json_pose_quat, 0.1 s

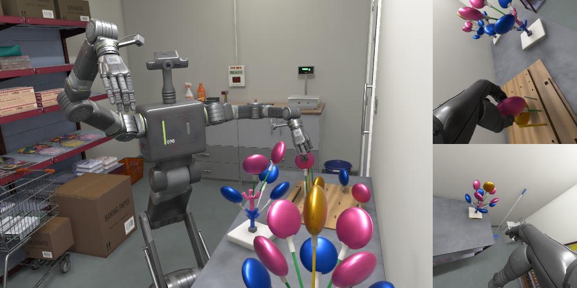R 517 -320 1409, -1 0 -100, 100 0 -1, 96, tips 15 -12 123, 21 106 124, 4 106 125, -13 107 122, -28 104 102. L 321 519 1025, 19 29 -94, -79 61 3, 28, tips 16 -25 125, 20 -69 126, 3 -67 125, -10 -40 66, -21 -39 60. Base. Camera 1467 -534 1547, -85 44 -28, 47 88 -6
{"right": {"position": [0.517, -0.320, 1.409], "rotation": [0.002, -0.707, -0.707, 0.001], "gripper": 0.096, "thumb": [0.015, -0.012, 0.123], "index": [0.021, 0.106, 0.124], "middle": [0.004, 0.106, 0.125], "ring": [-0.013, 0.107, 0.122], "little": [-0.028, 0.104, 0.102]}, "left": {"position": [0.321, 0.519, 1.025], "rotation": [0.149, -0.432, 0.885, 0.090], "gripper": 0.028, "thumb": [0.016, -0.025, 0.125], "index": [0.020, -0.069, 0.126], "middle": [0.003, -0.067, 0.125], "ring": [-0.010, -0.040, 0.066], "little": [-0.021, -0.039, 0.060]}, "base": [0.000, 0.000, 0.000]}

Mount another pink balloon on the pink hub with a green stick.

{"left": {"position": [0.318, 0.504, 1.053], "rotation": [0.152, -0.393, 0.901, 0.108], "gripper": 0.013, "thumb": [0.017, -0.039, 0.122], "index": [0.020, -0.062, 0.124], "middle": [0.004, -0.061, 0.123], "ring": [-0.010, -0.040, 0.065], "little": [-0.021, -0.039, 0.059]}}
